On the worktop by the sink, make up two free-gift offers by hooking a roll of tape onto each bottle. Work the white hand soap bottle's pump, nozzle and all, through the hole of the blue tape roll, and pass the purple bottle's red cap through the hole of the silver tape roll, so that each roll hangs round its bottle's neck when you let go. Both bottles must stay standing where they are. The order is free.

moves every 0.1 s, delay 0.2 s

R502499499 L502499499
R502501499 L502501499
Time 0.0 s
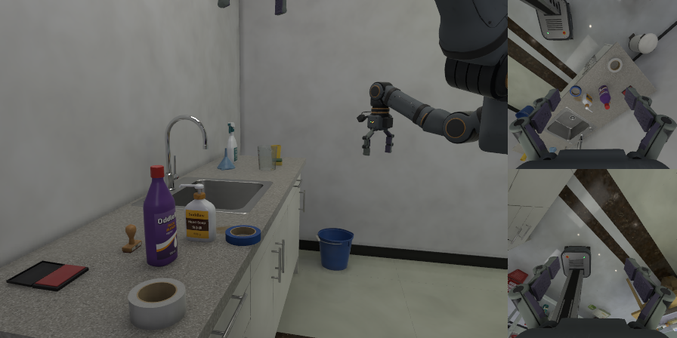C512 R614555580500600500586500552106e654524514 L499464423500600501414500448106e550440367

R502506499e499505501 L502506499e500506502
R501514499e499513501 L503514500e500514503
R501523499e499521501 L502522500e500522502
R501529500e500525500 L502528500e498527500
R502530500e500525500 L502529499e497528499
R502527500e500524500 L502527499e498526500
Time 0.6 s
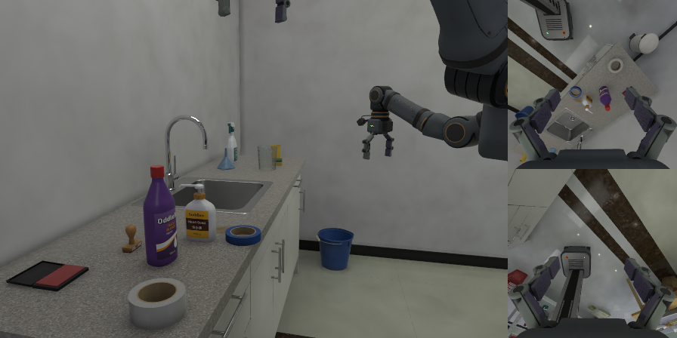C512 R614560580500600500586500552106e654529514 L499468423500600501414501449106e550444367

R502523499e500523501 L502524499e500523502
R502522499e499523501 L503522499e501522503
R502524499e499524501 L503523499e500523502
R502525500e499523501 L502524499e500524502
R501524500e499523501 L502524500e500524502
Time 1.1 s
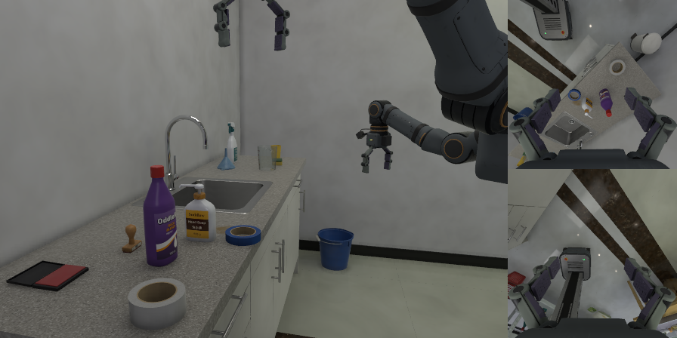C512 R614572580500600500586500552106e654540514 L499481423500600501414501449106e549457367

R501524499e499523501 L502524500e500524502
R501522499e499523501 L502523500e500522503
R502519499e499522501 L502519499e502519505
R502512500e499515502 L502512499e503513506
hold
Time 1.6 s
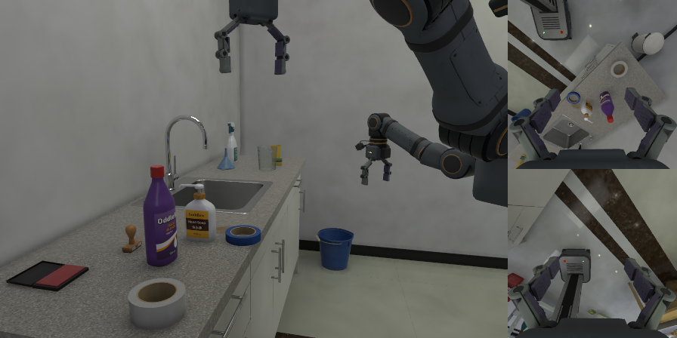C512 R614584580500600500586500552106e654552514 L499492423500600501414501449106e549468367

hold
hold
L502499499
hold
hold
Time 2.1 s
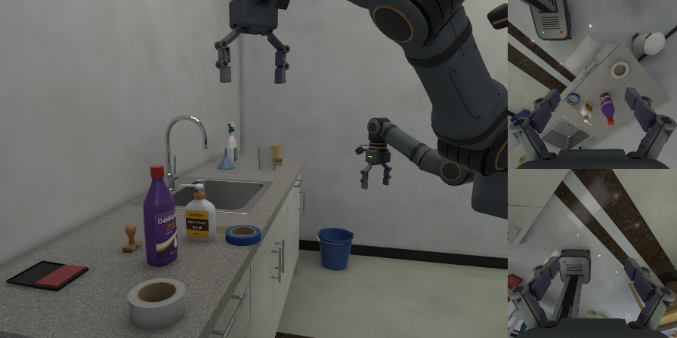C512 R614587580500600500586500552106e654556514 L499495423500600500414501448106e550471368

L502500500
L499502501501502501500
L494508503501506502500
L487514506502511504500
R501499499 L480522510503516506500
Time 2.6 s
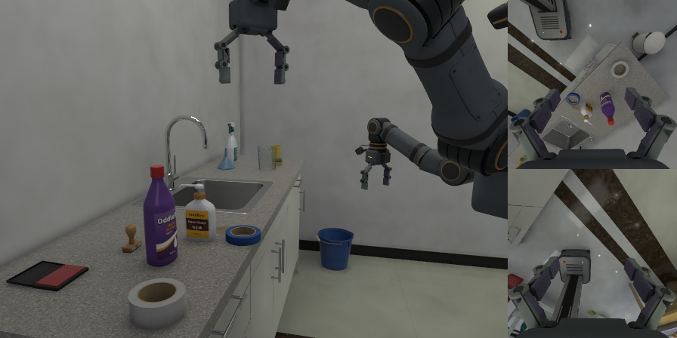C512 R614587580500600500586500552106e654556514 L499496423500600501414500450106e550471368

L474528514504521508500
L469535519505526510500
L466540524506531512500
L464544530506536515500
L463547536506541519500
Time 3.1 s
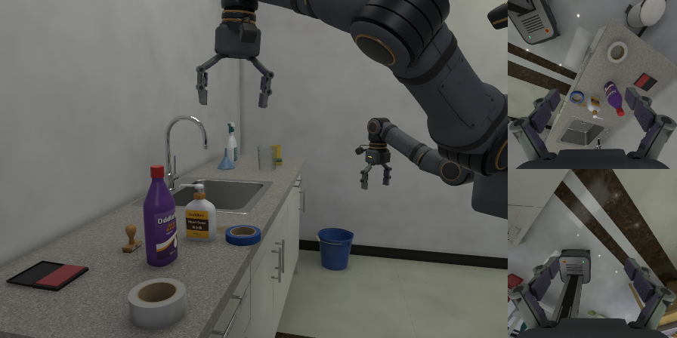C512 R614587580500600500586500552106e654556514 L488508429491599508403493477106e544478367

L464549544506545523500
L468548551506548527500
L473545559506550531500
L480540565506552536500
L489533571506553540500
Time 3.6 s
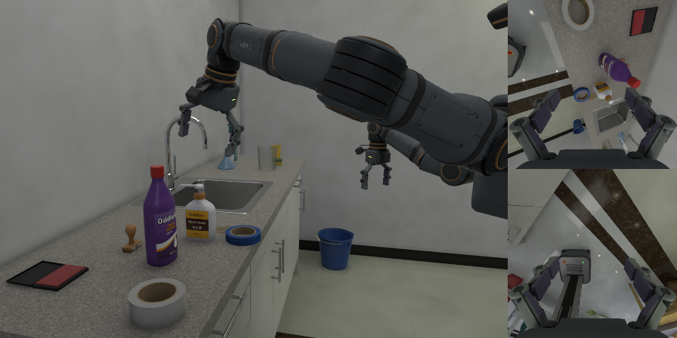C512 R614587580500600500586500552106e654556514 L472530448473592530416463539106e534496367

L499524576507552545500
L509514578508550550500
L520503577509546554500
L527503569508539555500
L524521552503528548500
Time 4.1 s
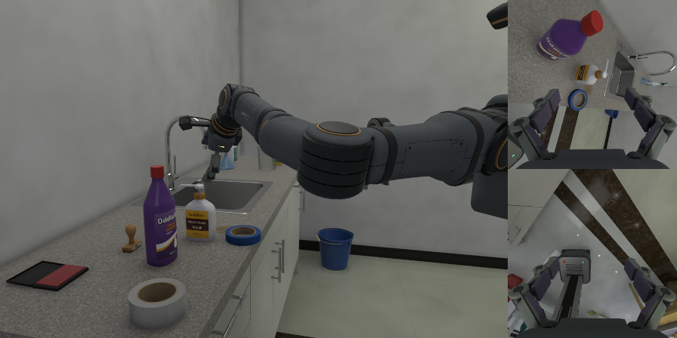C512 R614587580500600500586500552106e654556514 L469542481460563567502428569106e527522371

L518547532497515538500
L513564517492506529500
L513568510490502524500
L516563507489501521500
L519557505488500519500
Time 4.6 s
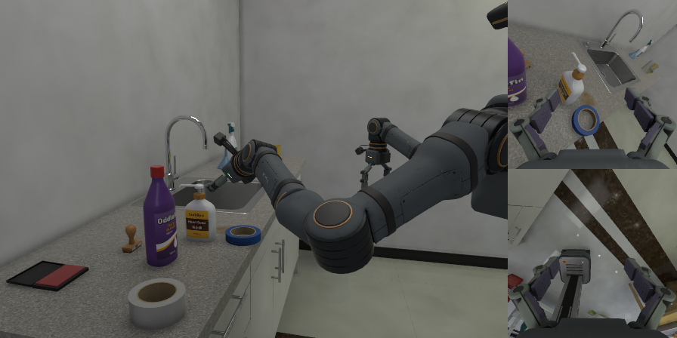C512 R614587580500600500586500552106e654556514 L477559500454536581565452559106e532553379

L521550503488500517500
L521543502489500516500
L519537500490500514500
L518531500491499512500
L516524499493499509500
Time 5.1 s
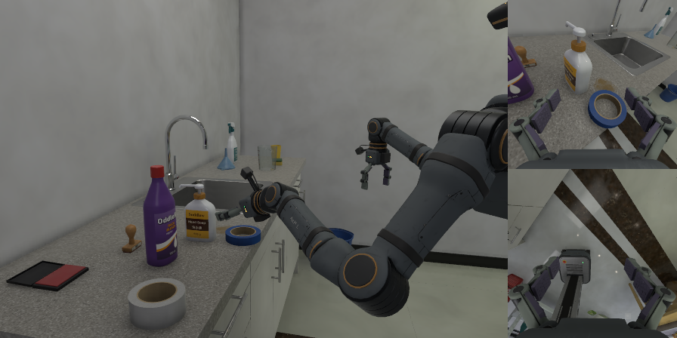C512 R614587580500600500586500552106e654556514 L485583502444535575575483564106e548576385

L514518499494499507500
L510512499496500505500
L507507499497500503500
hold
hold
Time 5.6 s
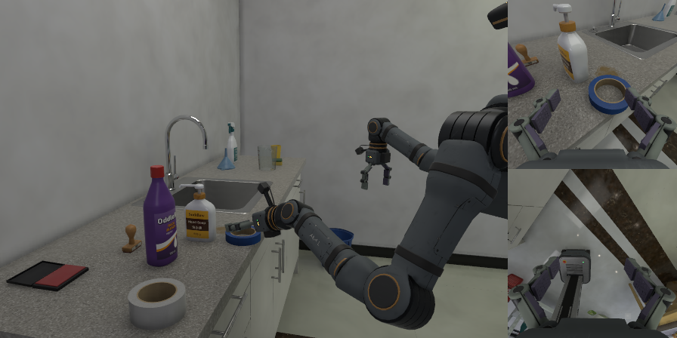C512 R614587580500600500586500552106e654556514 L491593502439534571575499566106e560585388

L501499499
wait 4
L502498499
L502497499
hold
hold
hold
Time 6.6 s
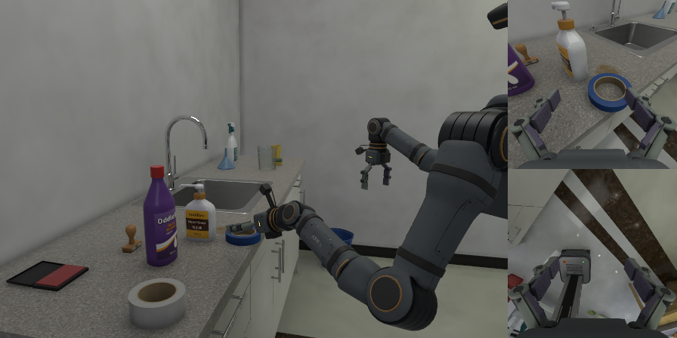C512 R614587580500600500586500552106e654556514 L491593502438534571575500566106e561585388

L498502502500500501477
L495505505500500501460
L493508508500500500460
L493509508500499500460
L493509509500499500460
L492510510500500500463
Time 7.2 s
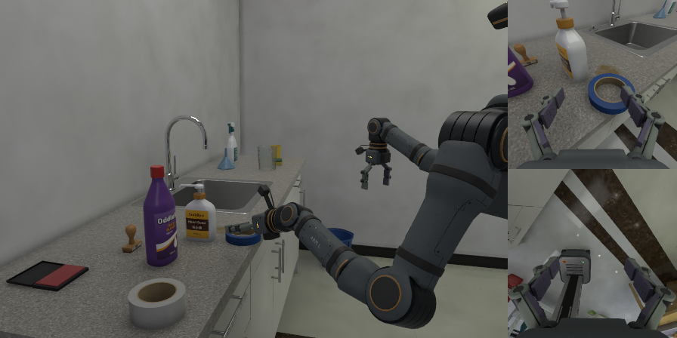C512 R614587580500600500586500552106e654556514 L490595503438534571575500566089e562586390

L490512512500500500500
L489514513500500500491
L489515513
L490513511
L494508507
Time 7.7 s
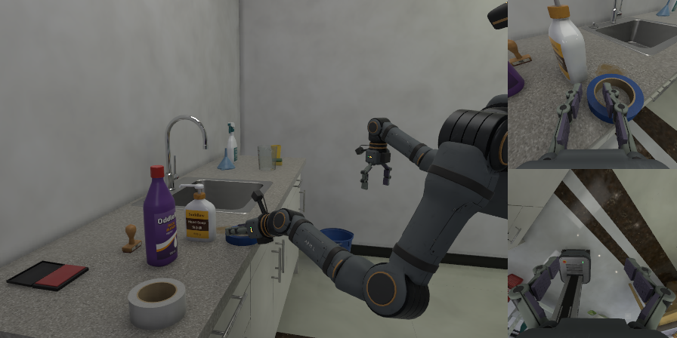C512 R614587580500600500586500552106e654556514 L485600509438534570575500566036e563587399

hold
hold
L501498499500500500463
hold
hold
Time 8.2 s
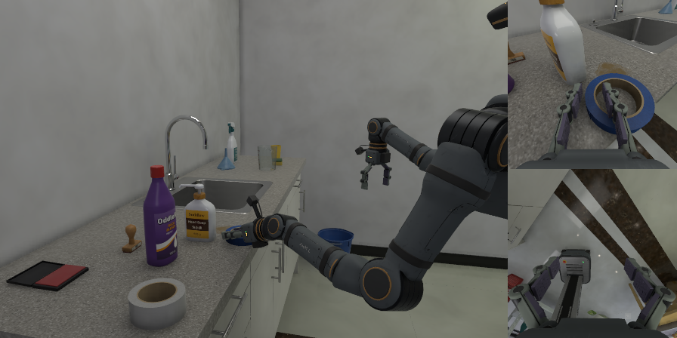C512 R614587580500600500586500552106e654556514 L483604512438534570575500566036e563588403

hold
hold
hold
hold
hold
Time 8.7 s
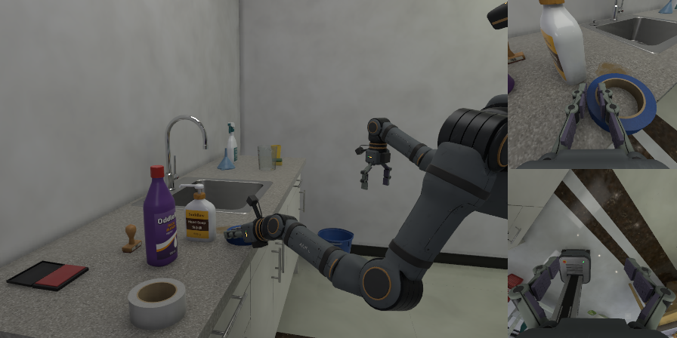C512 R614587580500600500586500552106e654556514 L482604512438534570575500566018e563588403

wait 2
L501489499
L501477499
L501462499
L501452499
L501445500
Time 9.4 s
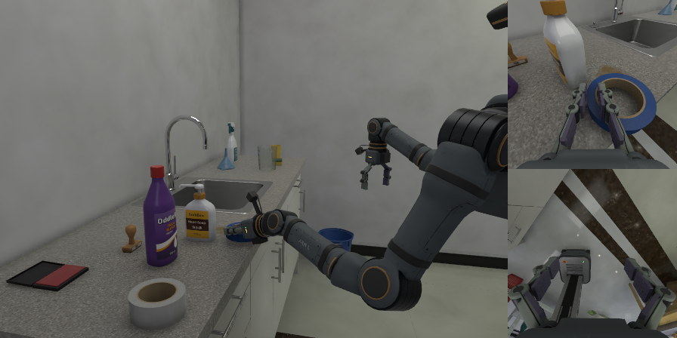C512 R614587580500600500586500552106e654556514 L482600512438535570575500566018e562587403

L501442500
L501441500
L501442500
L497445501500499500500
L493451502499498500500
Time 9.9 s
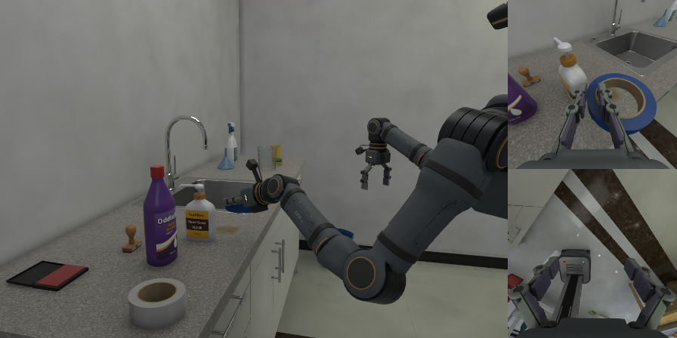C512 R614587580500600500586500552106e654556514 L482576512438535570575500566018e555583403

L492462503
L493473502500498500500
L497485501
L499492499
hold
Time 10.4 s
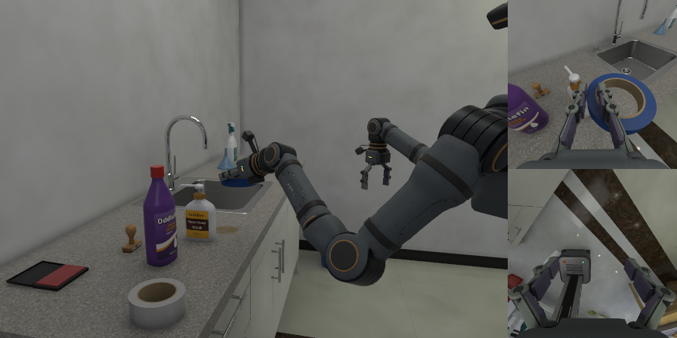C512 R614587581500600500586500552106e654556514 L479558513437536569574501568018e548577409

hold
hold
L495493499499497497500
L486486499498494495500
L471475499497490491500
L459469499496487490500
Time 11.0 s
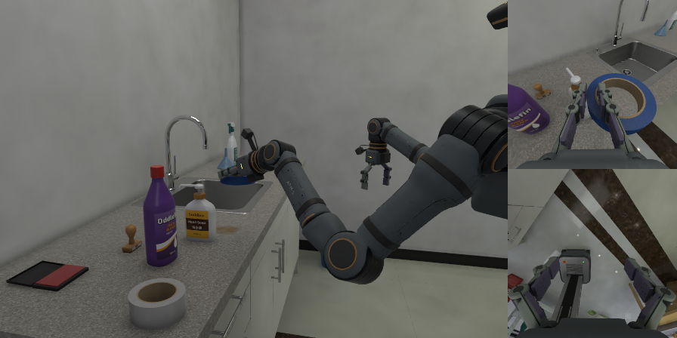C512 R614587580500600500586500552106e654556514 L479557513436536568573500568018e547577410

L450465499496486488500
L445467499496485488500
L442475497496485488500
L443487497496484488500
L453508495497486489500
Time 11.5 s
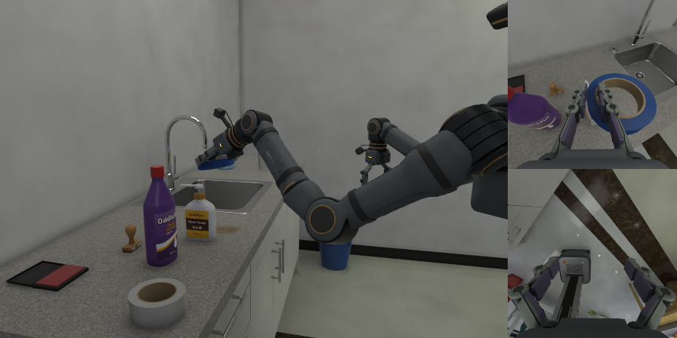C512 R614587581500600500586500552106e654556514 L460545514432551553559494581018e539562429

L466527496498489491500
L480538495501492490500
L489539496505495488500
L497534495508496485500
L502531496510497484500
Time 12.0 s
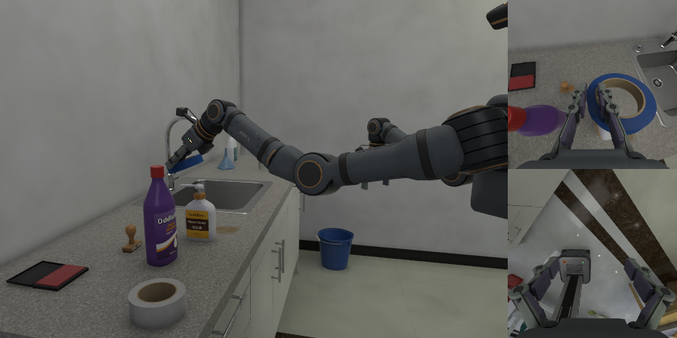C512 R614587580500600500586500552106e654556514 L439550513434565538541489590018e535542441

L506526496510498484500
L509525496509498484500
L512521495507498484500
L516518495505498485500
L519512495501500489500
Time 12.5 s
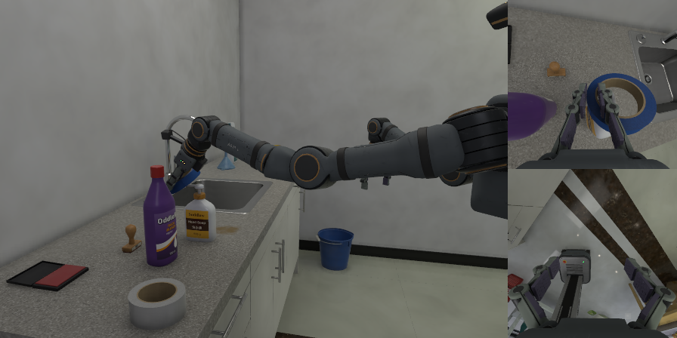C512 R614587580500600500586500552106e654556514 L439565512449574544532469589018e533539439

L521508494497501494500
L518503495495502503500
L515500496495502511500
L511500497496501517500
L509499498496501520500
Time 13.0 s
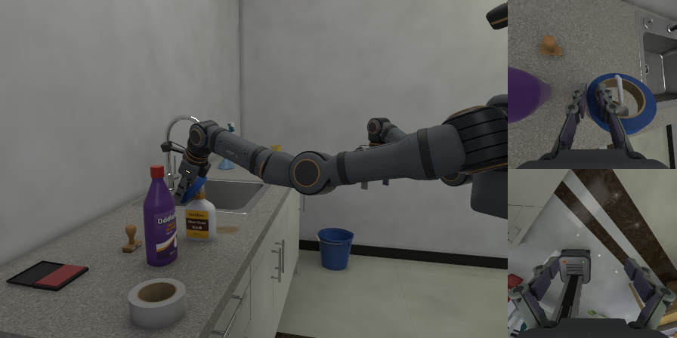C512 R614587580500600500586500552106e654556514 L446571510460580544527464589018e533543437

L507500499497500520500
L507500499498500519500
L507502499499500518500
L506502499499499517500
L505502499499499515500
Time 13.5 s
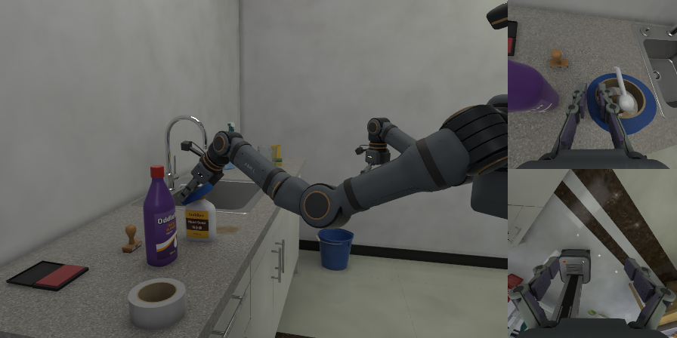C512 R614587580500600500586500552106e654556514 L449572509439568540536478591018e538559431

L505502499500499512500
L505502499501499511500
L505502499501499511500
L505503499501499511500
L505503499501499510500
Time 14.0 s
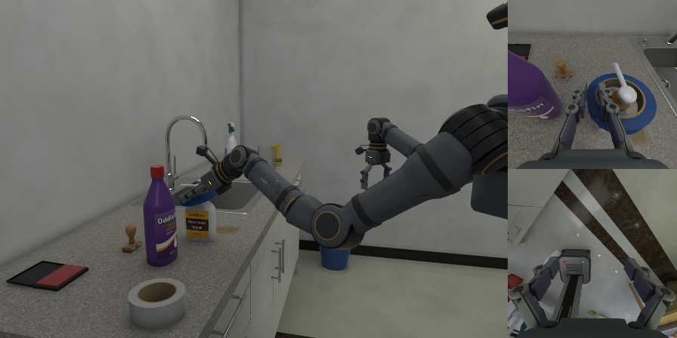C512 R614587580500600500586500552106e654556514 L451573509425553539538487591018e544569427

L505504498501499509500
L504502498501499509500
L504502498502499509500
L504502499502500508500
L503501499501500505500
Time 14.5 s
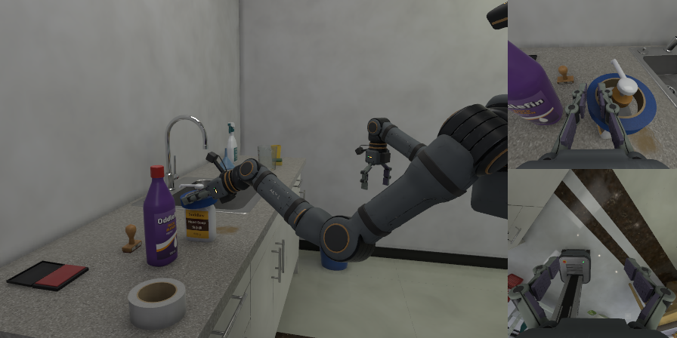C512 R614587580500600500586500552106e654556514 L452575509417540539538491592018e548574424

hold
hold
hold
L502498500500500500510
L502498499500500500509
hold
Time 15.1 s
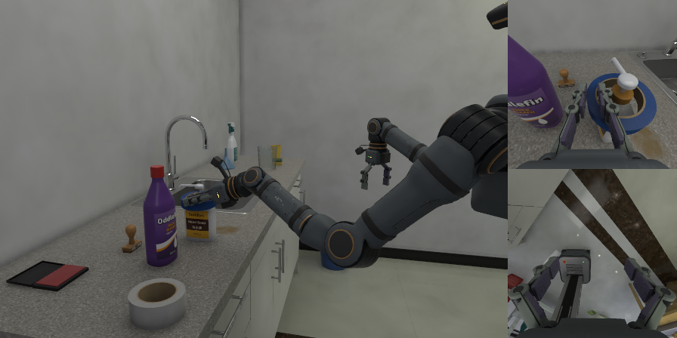C512 R614587580500600500586500552106e654556514 L453576509414533539539493592018e550576423

hold
hold
hold
L507491497
L514482493500500500510
L521469490
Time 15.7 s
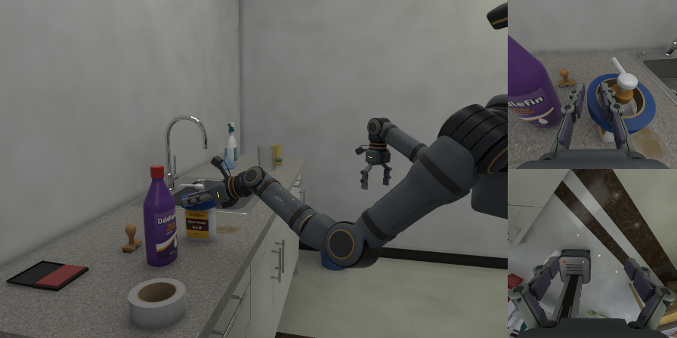C512 R614587580500600500586500552106e654556514 L453576509414533539539493592027e550576423

L524463485500499500517
L521461473500496498500
L516468459500492496500
L509479449500488493500
L503491444500484491500
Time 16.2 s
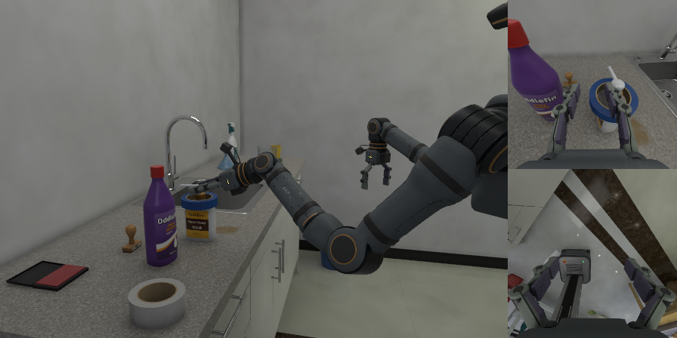C512 R614587580500600500586500552106e654556514 L461564503414534538538492592044e550577418

L499500444499482490500
L498505445499480490500
L497508447499480489500
L496509448499479489500
L495511449499480489500
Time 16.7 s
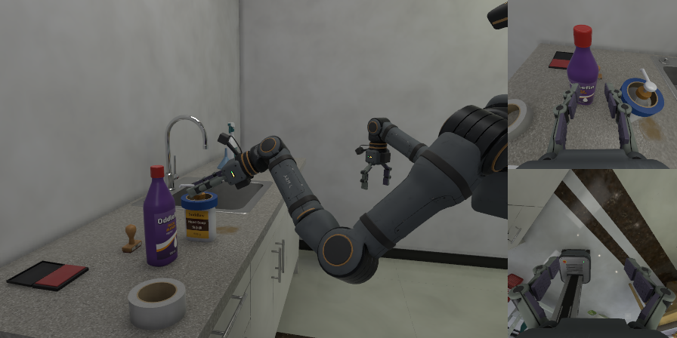C512 R614587580500600500586500552106e654556514 L462561480413545518515490598044e543573405

L495514450499480489500
L495517451499480488500
L494520452499479488500
L493524454499480489500
L492529457499480489500
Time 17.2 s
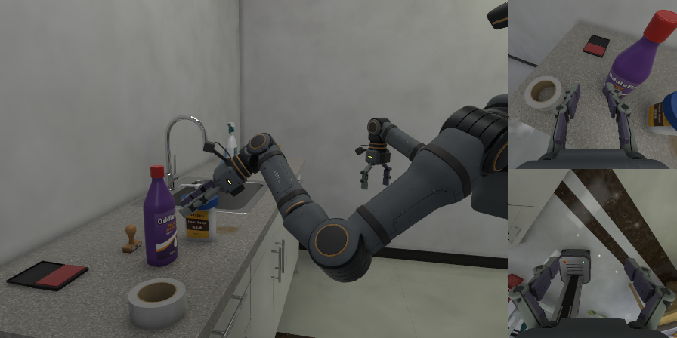C512 R614587580500600500586500552106e654556514 L459567458420560492484491598044e537566395

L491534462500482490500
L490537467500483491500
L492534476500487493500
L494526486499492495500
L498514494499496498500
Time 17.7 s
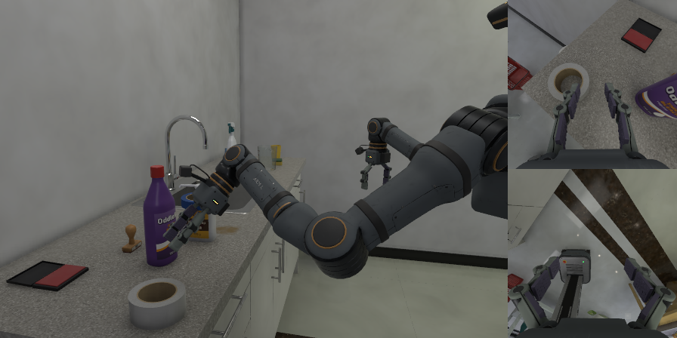C512 R614587580500600500586500552106e654556514 L454581440437572470455497589044e534563392

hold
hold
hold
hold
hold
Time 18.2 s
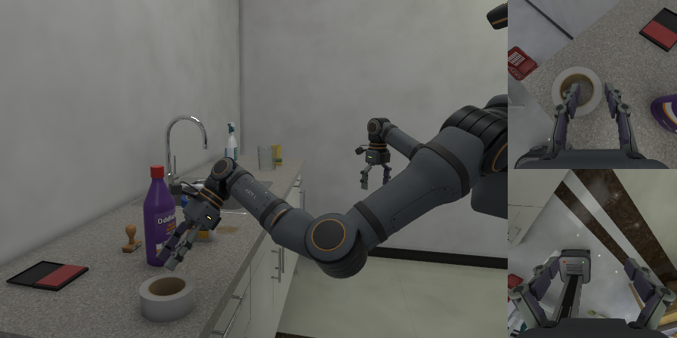C512 R614587580500600500586500552106e654556514 L452588437443574465448500585044e535564395

L507498507
L513498517
L520500527501500500500
L520503531501501500497
L510511519
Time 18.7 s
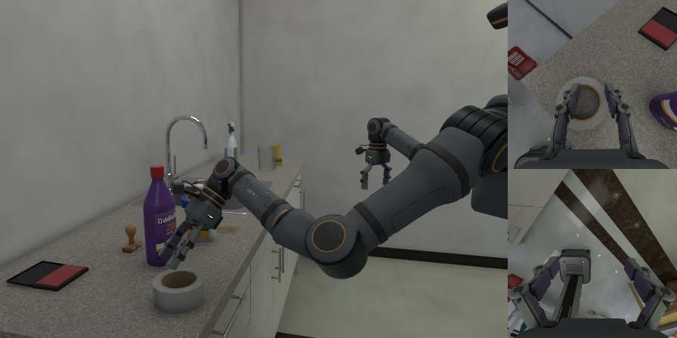C512 R614587580500600500586500552106e654556514 L453588439443574465448500585044e536566397

L497518505500500500496
L488522493
L487520490
L489516490
L492513492
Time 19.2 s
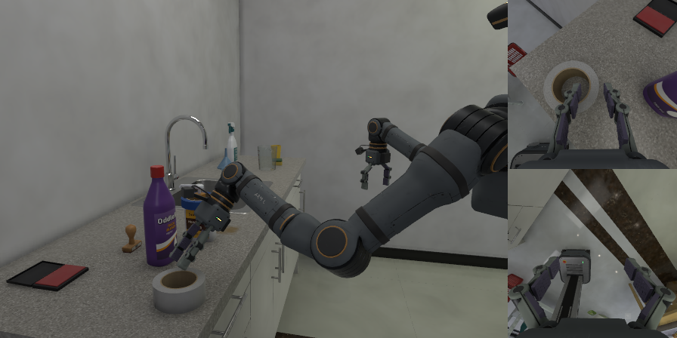C512 R614587580500600500586500552106e654556514 L456594446443575465448500585040e539570404

L496508495
hold
L501499499
L501498500500500501460
hold
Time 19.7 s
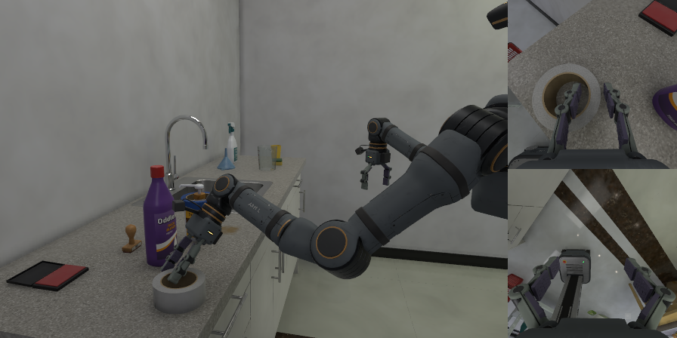C512 R614587580500600500586500552106e654556514 L452600443443575465448500585040e539570403

hold
hold
hold
hold
hold
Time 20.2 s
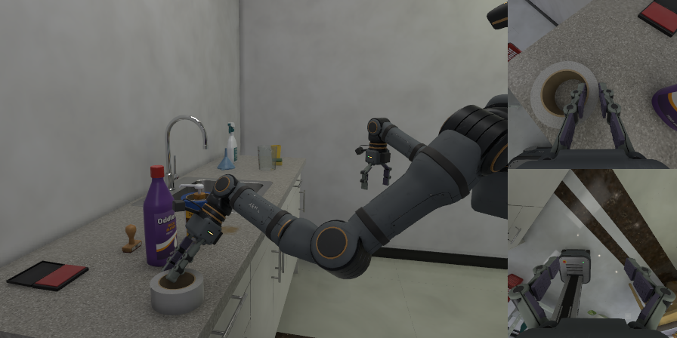C512 R614587580500600500586500552106e654556514 L451600443442574466448499585021e539570403

hold
L502488499
L502475500
R502499499 L501458502
L501447504
